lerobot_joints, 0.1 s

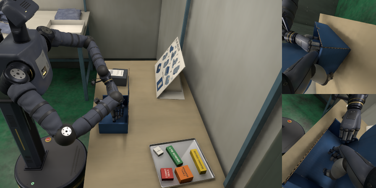R joints 56 35 -66 94 78 -76 -40, 497 -112 810, 0 -24 -97, -1 97 -24, 45, tips 15 23 124, 23 93 126, 4 71 126, -12 72 121, -27 74 109. L joints 59 43 -87 111 38 -34 -19, 518 50 808, 59 -1 -80, -1 100 -1, 16, tips 13 -30 122, 20 -60 123, 4 -62 123, -12 -63 121, -28 -65 109. Torso joints 661. Base. Camera 575 -1066 1780, 6 78 -63, 100 -4 4
{"right_j1.pos": 55.9, "right_j2.pos": 35.0, "right_j3.pos": -65.8, "right_j4.pos": 93.7, "right_j5.pos": 77.8, "right_j6.pos": -76.3, "right_j7.pos": -40.0, "right_grip.pos": 47, "right_thumb_x.pos": 15.1, "right_thumb_y.pos": 22.6, "right_thumb_z.pos": 124.1, "right_index_x.pos": 22.6, "right_index_y.pos": 93.4, "right_index_z.pos": 126.0, "right_middle_x.pos": 3.8, "right_middle_y.pos": 71.4, "right_middle_z.pos": 125.5, "right_ring_x.pos": -12.3, "right_ring_y.pos": 72.3, "right_ring_z.pos": 121.2, "right_little_x.pos": -27.5, "right_little_y.pos": 73.6, "right_little_z.pos": 109.2, "left_j1.pos": 58.6, "left_j2.pos": 42.9, "left_j3.pos": -86.7, "left_j4.pos": 110.6, "left_j5.pos": 37.8, "left_j6.pos": -34.4, "left_j7.pos": -18.5, "left_grip.pos": 16, "left_thumb_x.pos": 12.7, "left_thumb_y.pos": -30.2, "left_thumb_z.pos": 122.4, "left_index_x.pos": 20.3, "left_index_y.pos": -60.3, "left_index_z.pos": 122.9, "left_middle_x.pos": 4.4, "left_middle_y.pos": -61.6, "left_middle_z.pos": 123.0, "left_ring_x.pos": -12.5, "left_ring_y.pos": -63.4, "left_ring_z.pos": 120.7, "left_little_x.pos": -27.7, "left_little_y.pos": -64.9, "left_little_z.pos": 109.2, "t1.pos": 660.6, "forward.pos": 0.0, "left.pos": 0.0, "turn_left.pos": 0.0}

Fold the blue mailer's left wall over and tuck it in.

{"right_j1.pos": 58.4, "right_j2.pos": 35.5, "right_j3.pos": -64.5, "right_j4.pos": 96.0, "right_j5.pos": 79.2, "right_j6.pos": -79.5, "right_j7.pos": -37.7, "right_grip.pos": 44, "right_thumb_x.pos": 15.2, "right_thumb_y.pos": 22.4, "right_thumb_z.pos": 124.1, "right_index_x.pos": 21.6, "right_index_y.pos": 83.2, "right_index_z.pos": 126.1, "right_middle_x.pos": 3.5, "right_middle_y.pos": 71.4, "right_middle_z.pos": 125.6, "right_ring_x.pos": -12.3, "right_ring_y.pos": 72.3, "right_ring_z.pos": 121.2, "right_little_x.pos": -27.4, "right_little_y.pos": 73.8, "right_little_z.pos": 109.2, "left_j1.pos": 67.2, "left_j2.pos": 43.0, "left_j3.pos": -90.1, "left_j4.pos": 108.8, "left_j5.pos": 57.2, "left_j6.pos": -34.6, "left_j7.pos": -24.3, "left_grip.pos": 33, "left_thumb_x.pos": 14.2, "left_thumb_y.pos": -22.9, "left_thumb_z.pos": 123.8, "left_index_x.pos": 20.8, "left_index_y.pos": -69.7, "left_index_z.pos": 125.0, "left_middle_x.pos": 4.4, "left_middle_y.pos": -69.8, "left_middle_z.pos": 124.5, "left_ring_x.pos": -12.5, "left_ring_y.pos": -71.1, "left_ring_z.pos": 121.7, "left_little_x.pos": -27.7, "left_little_y.pos": -73.0, "left_little_z.pos": 109.1, "t1.pos": 661.4, "forward.pos": 0.1, "left.pos": 0.0, "turn_left.pos": 0.0}
